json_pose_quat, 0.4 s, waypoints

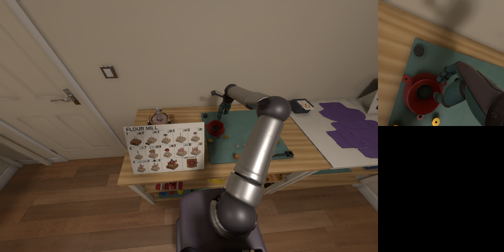R 651 -126 93, -43 22 -87, 83 -28 -48, 27, tips 15 26 124, 23 68 125, 7 68 125, -10 40 66, -21 39 59. Base. Camera 20 146 759, 65 -5 -76, -8 -100 0
{"arm": {"position": [0.651, -0.126, 0.093], "rotation": [0.221, -0.792, -0.557, 0.119], "gripper": 0.027, "thumb": [0.015, 0.026, 0.124], "index": [0.023, 0.068, 0.125], "middle": [0.007, 0.068, 0.125], "ring": [-0.010, 0.040, 0.066], "little": [-0.021, 0.039, 0.059]}, "base": [0.000, 0.000, 0.000]}

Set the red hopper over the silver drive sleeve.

{"arm": {"position": [0.669, -0.128, 0.091], "rotation": [0.301, -0.790, -0.499, 0.189], "index": [0.024, 0.068, 0.125], "ring": [-0.010, 0.040, 0.065]}}
